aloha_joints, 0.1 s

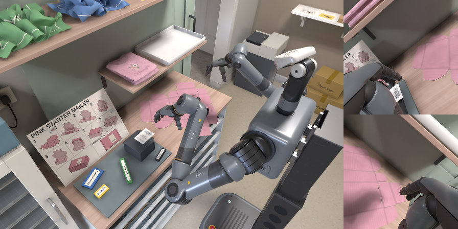R joints 9 42 7 133 40 -100 25, 500 -329 1061, 0 0 -100, 100 0 0, 96, tips 17 -13 122, 29 106 123, 6 107 125, -18 107 121. L joints 31 42 -33 137 28 -105 59, 493 123 1050, 0 0 -100, -100 0 0, 96, tips 17 13 122, 29 -106 123, 6 -107 125, -18 -107 121. Torso joints 682. Base. Camera -20 778 1933, 43 -56 -71, -79 -61 0
[0.533, 0.739, -0.571, 2.393, 0.491, -1.835, 1.036, 1.00, 0.017, 0.013, 0.122, 0.029, -0.106, 0.123, 0.006, -0.107, 0.125, -0.018, -0.107, 0.121, 0.162, 0.732, 0.130, 2.324, 0.690, -1.745, 0.439, 1.00, 0.017, -0.013, 0.122, 0.029, 0.106, 0.123, 0.006, 0.107, 0.125, -0.018, 0.107, 0.121, 0.682, 0.000, 0.000, 0.000]

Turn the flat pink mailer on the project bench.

[0.531, 0.741, -0.569, 2.394, 0.491, -1.834, 1.036, 1.00, 0.017, 0.013, 0.122, 0.029, -0.106, 0.123, 0.006, -0.107, 0.125, -0.018, -0.107, 0.121, 0.165, 0.732, 0.124, 2.324, 0.686, -1.745, 0.443, 1.00, 0.017, -0.013, 0.122, 0.029, 0.106, 0.124, 0.006, 0.107, 0.125, -0.018, 0.107, 0.121, 0.682, 0.002, 0.000, -0.080]
